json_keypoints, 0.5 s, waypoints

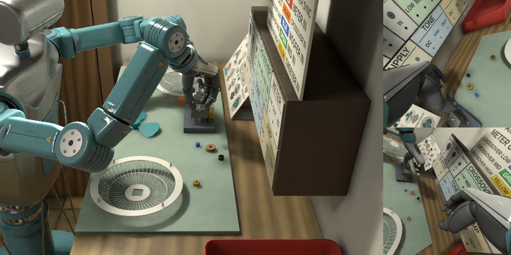R 601 -212 1137, 0 0 -100, 79 62 0, 24, tips 15 28 124, 24 66 125, 6 66 126. L 609 91 992, 0 -1 -100, -88 47 0, 17, tips 17 -25 107, 17 -69 108, 6 -44 74. Base. Camera 572 -1144 1671, 1 84 -54, 100 -1 1
{"right": {"points": [600.9, -211.8, 1257.0, 583.8, -225.2, 1136.9, 618.1, -198.3, 1137.0], "thumb": [14.8, 27.6, 124.4], "index": [24.2, 66.5, 125.1], "middle": [6.3, 65.9, 125.5]}, "left": {"points": [608.9, 91.5, 1112.0, 593.0, 99.4, 991.9, 625.3, 82.0, 992.1], "thumb": [16.9, -24.8, 106.8], "index": [17.2, -69.3, 108.2], "middle": [5.9, -43.8, 74.1]}, "base": [0.0, 0.0, 0.000]}

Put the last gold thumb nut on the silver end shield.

{"right": {"points": [600.8, -211.9, 1257.1, 583.6, -225.6, 1137.2, 618.2, -198.6, 1137.1], "thumb": [14.7, 27.3, 124.4], "index": [24.3, 66.6, 125.1], "middle": [6.3, 66.1, 125.6]}, "left": {"points": [602.7, -95.7, 1099.0, 587.0, -86.8, 978.9, 618.8, -105.3, 979.0], "thumb": [16.8, -24.6, 106.8], "middle": [5.7, -43.9, 73.4]}, "base": [0.0, 0.1, 0.000]}
